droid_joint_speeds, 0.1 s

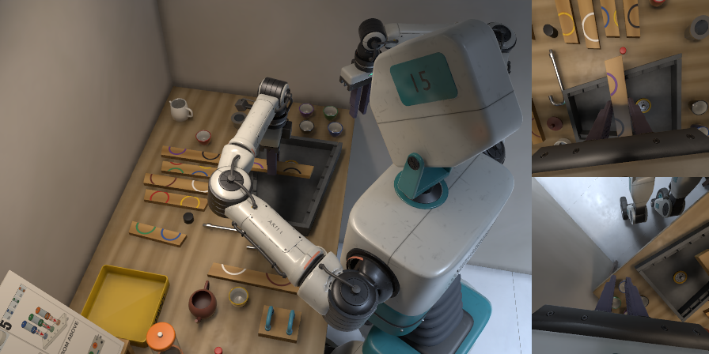R joints 125 64 -113 110 -74 93 -117, 410 -320 138, 0 0 -100, 33 94 0, 21. L joints 99 2 -92 71 -81 92 -79, 481 -38 91, -1 1 -100, 53 -85 -1, 35. Torso joints 292. Base. Camera -119 640 1159, 43 -46 -78, -74 -67 -1

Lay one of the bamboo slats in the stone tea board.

[0.00, 0.00, 0.00, 0.00, 0.00, 0.00, 0.00, 0.83, -0.09, -0.61, -0.03, -0.58, -0.05, -0.05, 0.02, 0.80, 0.000, 0.000, 0.000, 0.00]
